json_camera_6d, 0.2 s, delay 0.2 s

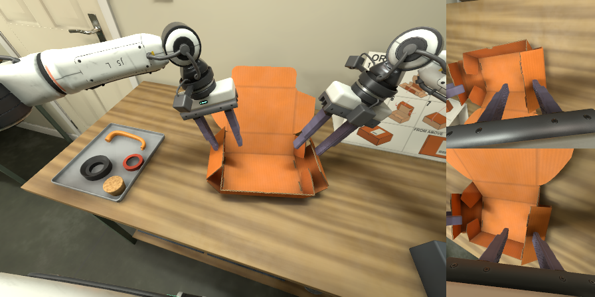R 229 -6 489, -33 61 72, 94 26 21, 59. L 11 -16 500, 33 64 69, -94 17 28, 58. Base. Head 9 49. Camera 1298, 0 -66 -75
{"right": {"position": [0.229, -0.006, 0.489], "rotation": [0.065, -0.750, 0.658, 0.942, 0.263, 0.208], "gripper": 0.059}, "left": {"position": [0.011, -0.016, 0.500], "rotation": [-0.063, 0.746, -0.663, -0.943, 0.173, 0.284], "gripper": 0.058}, "base": [0.000, 0.000, 0.000], "head": [0.149, 0.851]}

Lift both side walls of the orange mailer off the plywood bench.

{"right": {"position": [0.231, -0.013, 0.481], "rotation": [0.065, -0.752, 0.656, 0.939, 0.268, 0.215], "gripper": 0.058}, "left": {"position": [0.009, -0.024, 0.491], "rotation": [-0.060, 0.748, -0.661, -0.940, 0.180, 0.290], "gripper": 0.058}, "base": [0.000, 0.000, 0.000], "head": [0.148, 0.850]}
